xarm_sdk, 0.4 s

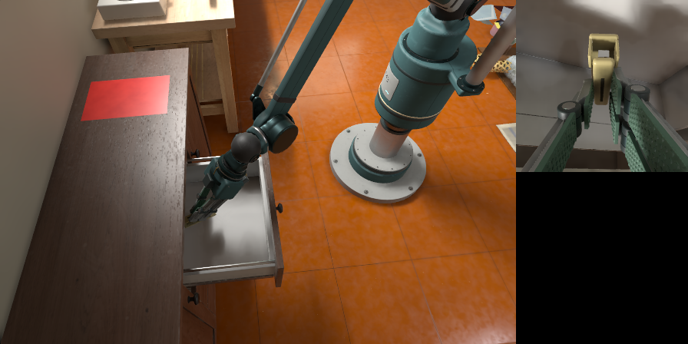R 958 547 686, 58 22 -78, -34 94 0, 20. Camera 782 995 1617, -3 -53 -85, -100 10 -2
arm.set_servo_cartesian([958.3, 546.6, 685.9, 179.8, 38.3, -160.0])
arm.set_gripper_position(103)

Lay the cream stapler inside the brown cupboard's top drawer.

arm.set_servo_cartesian([968.2, 546.6, 642.0, 179.9, 38.4, -160.0])
arm.set_gripper_position(0)
